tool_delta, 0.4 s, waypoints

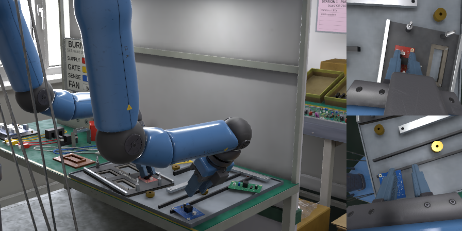R 62 513 1284, -39 80 45, 79 3 62, 31. L -74 538 1477, 31 86 -41, -81 1 -59, 17. Base. Camera 572, 0 24 97, 100 0 0

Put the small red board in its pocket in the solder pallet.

R499498499 L501500498500500500512 B500500500
